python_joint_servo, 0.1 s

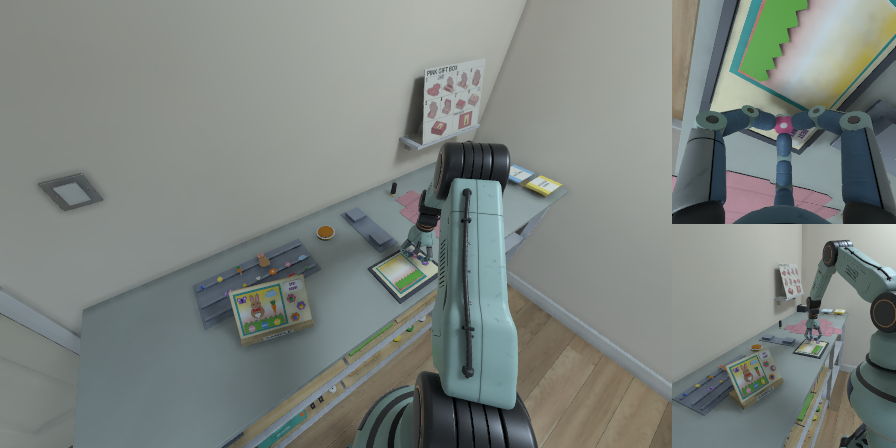R joints 47 52 86 6 39 -52, 373 -424 39, -1 1 -100, 100 0 -1, 19, tips 0 -18 132, 15 9 133, -14 9 133. Torso joints 312. Base. Camera 37 163 769, 61 -41 -68, -56 -83 0
arm.servo_j([0.827, 0.915, 1.503, 0.102, 0.674, -0.906])
arm.gripper.move(0.019)
arm.move_thumb(0.000, -0.018, 0.132)
arm.move_index(0.015, 0.009, 0.133)
arm.move_middle(-0.014, 0.009, 0.133)
torso.move(0.312)
base.move(0.000, 0.000, 0.000)

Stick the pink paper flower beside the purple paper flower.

arm.servo_j([0.832, 0.932, 1.495, 0.095, 0.661, -0.906])
arm.gripper.move(0.005)
arm.move_thumb(0.000, -0.016, 0.131)
arm.move_index(0.011, 0.007, 0.131)
arm.move_middle(-0.010, 0.006, 0.131)
